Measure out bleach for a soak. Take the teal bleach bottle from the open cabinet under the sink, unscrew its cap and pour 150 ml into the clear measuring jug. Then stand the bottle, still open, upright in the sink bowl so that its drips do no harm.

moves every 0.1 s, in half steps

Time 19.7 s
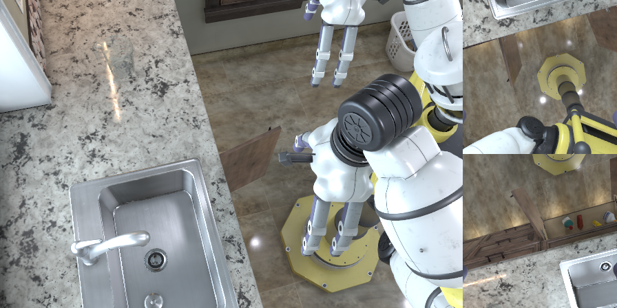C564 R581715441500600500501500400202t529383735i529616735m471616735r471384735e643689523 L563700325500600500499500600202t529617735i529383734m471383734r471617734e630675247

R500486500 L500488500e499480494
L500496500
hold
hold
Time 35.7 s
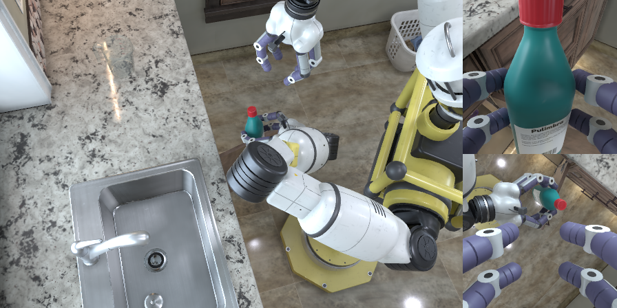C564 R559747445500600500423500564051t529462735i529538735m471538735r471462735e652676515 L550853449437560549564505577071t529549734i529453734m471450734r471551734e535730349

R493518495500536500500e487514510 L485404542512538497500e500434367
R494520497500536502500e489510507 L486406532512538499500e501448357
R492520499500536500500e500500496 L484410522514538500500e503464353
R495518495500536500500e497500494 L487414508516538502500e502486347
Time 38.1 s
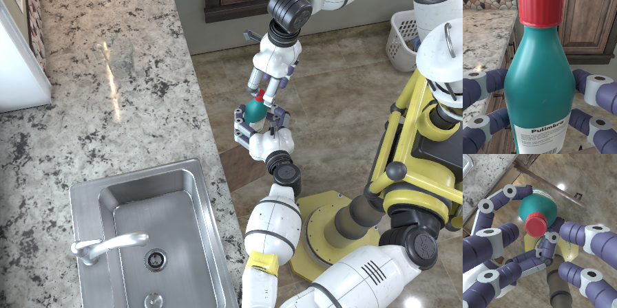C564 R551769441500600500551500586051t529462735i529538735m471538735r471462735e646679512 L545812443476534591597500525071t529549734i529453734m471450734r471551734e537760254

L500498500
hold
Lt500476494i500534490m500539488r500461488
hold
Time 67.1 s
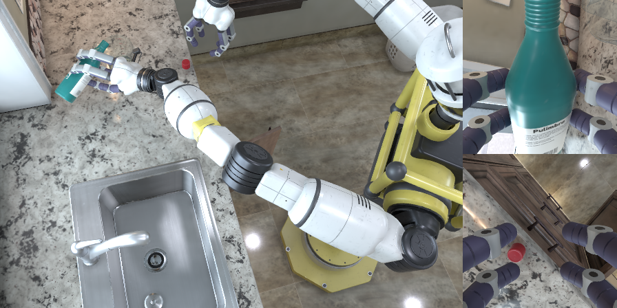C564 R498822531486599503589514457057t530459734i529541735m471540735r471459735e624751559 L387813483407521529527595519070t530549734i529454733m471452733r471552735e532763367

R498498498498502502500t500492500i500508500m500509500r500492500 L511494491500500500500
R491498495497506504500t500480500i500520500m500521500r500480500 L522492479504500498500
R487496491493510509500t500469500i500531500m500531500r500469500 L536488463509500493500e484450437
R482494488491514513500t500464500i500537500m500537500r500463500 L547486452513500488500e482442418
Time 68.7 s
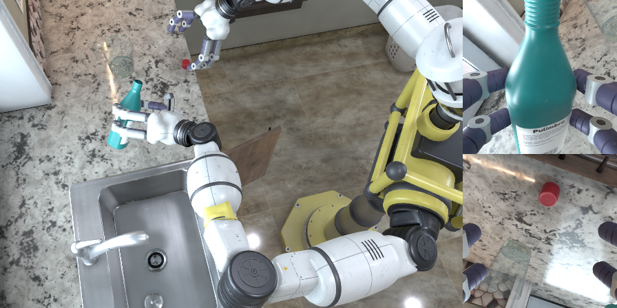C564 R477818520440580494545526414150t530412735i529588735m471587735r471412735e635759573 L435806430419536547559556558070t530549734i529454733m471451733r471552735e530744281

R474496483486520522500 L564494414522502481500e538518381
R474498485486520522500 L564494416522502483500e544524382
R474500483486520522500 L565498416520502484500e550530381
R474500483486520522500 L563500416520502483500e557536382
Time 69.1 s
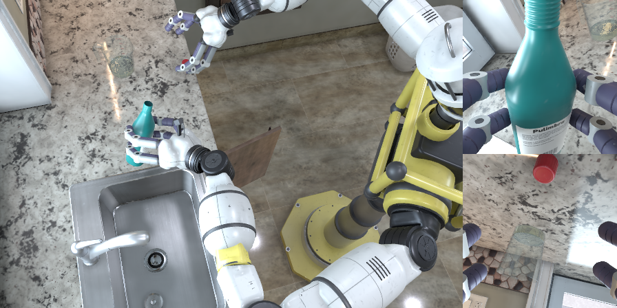C564 R471817516428569497526523406150t530412735i529588735m471587735r471412735e636763574 L449805412425538554566538565070t530549734i529454733m471451733r471552735e539749254

R474496483486520522500 L560500414520502483500e563538388
R474498483486522520500e489522493 L562504414520502482500e571542387
R474498481488522522500 L561504416522502483500e578542392
R472498481488520522500 L561506416520502483500
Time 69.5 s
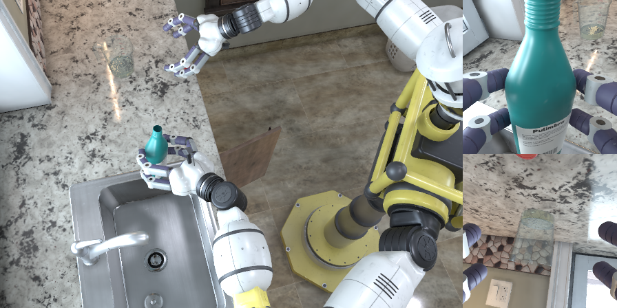C564 R465816513418558503507515401150t530412735i529588735m471587735r471412735e633768573 L462806394430538560570518570070t530549734i529454733m471451733r471551735e554759231

R469500479488520522500 L554506427518502486500
R462502482488522522500 L545506440515502488500
R446512486488522522500 L533506456511502491500
R431522492490520521500 L523504471507502493500
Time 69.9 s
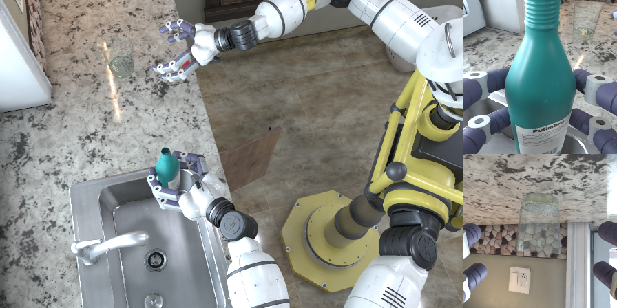C564 R456816509412546512489505401150t530412735i529588735m471587735r471412735e627778567 L472808380434537565571503570070t530549734i529454733m471451733r471551735e569768215

R421532497492514517500 L512500486
R422538503495510511500e455538445
R433534510
R445528511500502504500 L502498500
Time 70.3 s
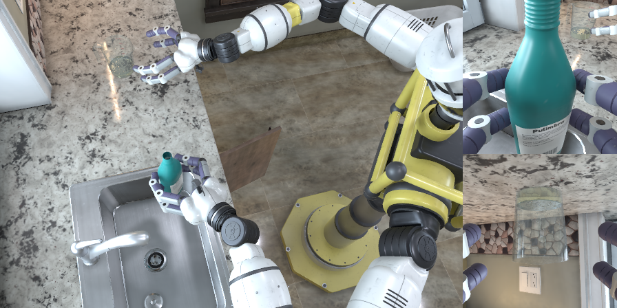C564 R439823510410540517482499402150t530412735i529588735m471587735r471412735e617785555 L473808379435537566572501570070t530549734i529454733m471451734r471551735e571769213

R461522509 L502498498502500500500
R475518507
R488508503
hold
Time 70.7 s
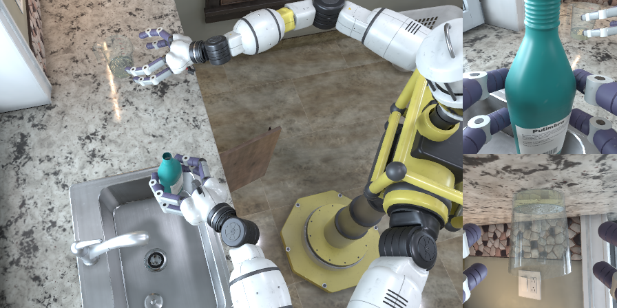C564 R433826511410539517481499402150t530412735i529588735m471587735r471412735e614788550 L473808378435537566572501570070t530549734i529454733m471451734r471551735e571769213

hold
hold
hold
hold
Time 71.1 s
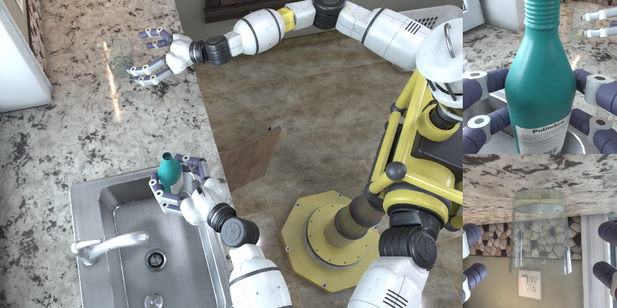C564 R433826511410539517481499402150t530412735i529588735m471587735r471412735e614788551 L473808379435537566572501570070t530549734i529454733m471451734r471551735e571769213

R500500500
R500502500 L502498500
hold
hold
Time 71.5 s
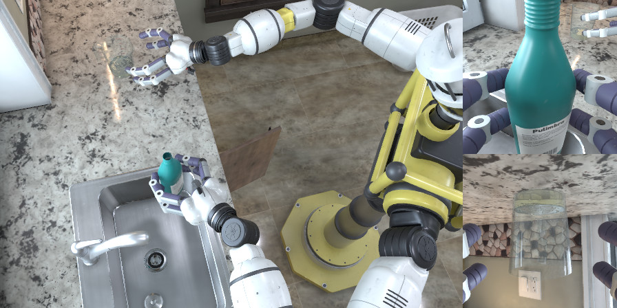C564 R433827511410539517481500402150t530412735i529588735m471587735r471412735e614789551 L474808379435537566572501570070t530549734i529454733m471451734r471551735e571769213

hold
hold
hold
R488504501t500505500i500495500m500496500r500505500
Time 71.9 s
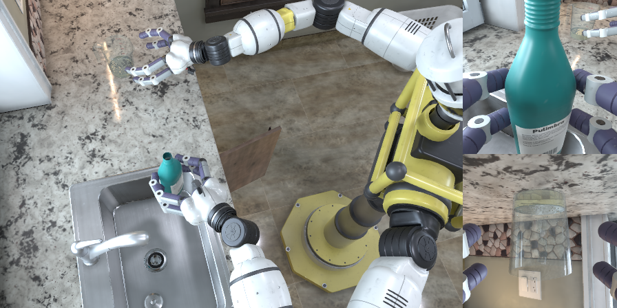C564 R433827511410539517481500402150t530412735i529588735m471587735r471412735e614789551 L474808379435537566572501570070t530549734i529454733m471451734r471551735e571769213

R474508505
R459516507i500499500m500501500r500501500
R451520508t500506500i500496501m500496500r500504501
R449520510t500501500i500495500r500505500
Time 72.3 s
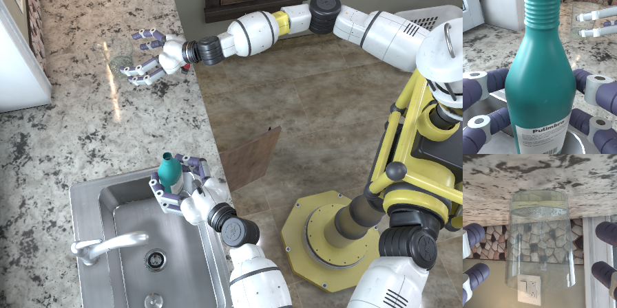C564 R425829513410540517481499402141t530418735i529584735m471585735r471416735e610790544 L474808379435537566571501570070t530549734i529454733m471451734r471551735e571769213

R451518508t500508500i500490500m500489500r500511500
R457518507t500503500i500491500m500492500
R464516506t500513500i500480500m500480500r500520500e479502456
R469514508t500499500i500498500m500497500r500502500
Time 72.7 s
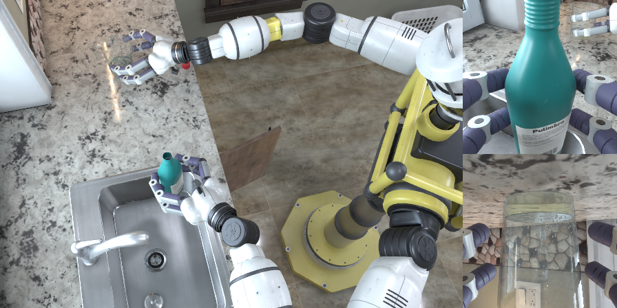C564 R415833514410540517482499402121t530425735i529572735m471573735r471428735e604791533 L474808379435537566571501570070t530549734i529454733m471451734r471551735e571769213

R474510505t500499500r500498500
R486508502t500494500i500498500m500498500r500503500
Rt500501500i500504500m500503500r500497500
hold
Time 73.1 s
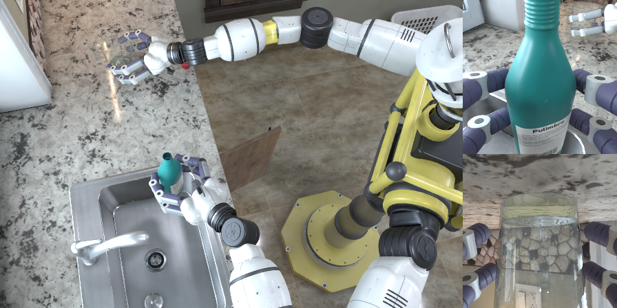C564 R411835515410539517481499402119t530424735i529569735m471570735r471431735e602791528 L474808379435537566572501570070t530549734i529454733m471451734r471551735e571769213

R500500498t500506500i500495500m500495500r500505500
Rt500512500i500488500m500489500r500512500
Rt500512500i500488500
Rt500512500i500495500m500495500r500499500
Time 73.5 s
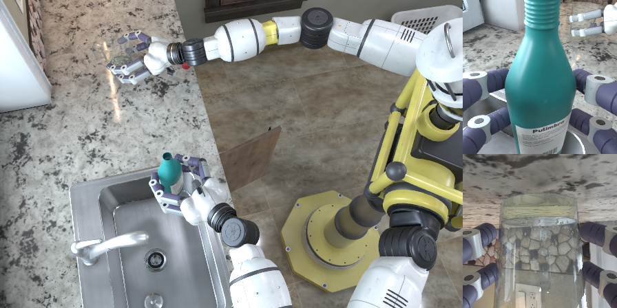C564 R411835515410539517481499402102t530435735i529563735m471566735r471434735e602792528 L474808379435537566572501570070t530549734i529454733m471451734r471551735e571769213

Rt500500499i500497499m500497499r500503499
Rt500506499i500485498m500485498r500516498
Rt500514498i500474496m500473496r500529496
Rt500520497i500469494m500468494r500534494
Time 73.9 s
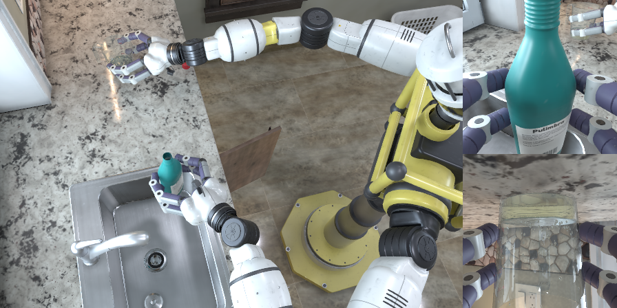C564 R411835515410539517481499402098t530437734i529561734m471564734r471434734e602792528 L474808379435537566572501570070t530549734i529454733m471451734r471551735e571769213

R502496500m500469495r500534495
R502488500
R500478500
R500468500
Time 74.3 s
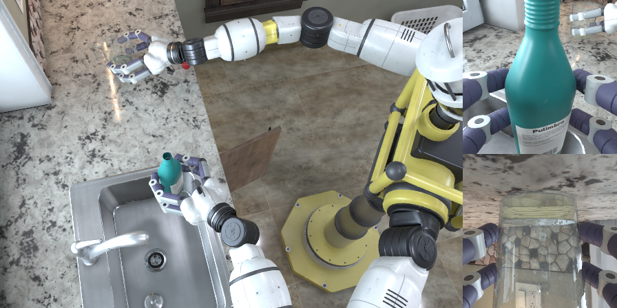C564 R411833515410539517481499402097t530438734i529560734m471564734r471435734e602791528 L474808379435537566572501570070t530549734i529454733m471451734r471551735e571769213

R502462500
R502466500
R500474502
R500484502
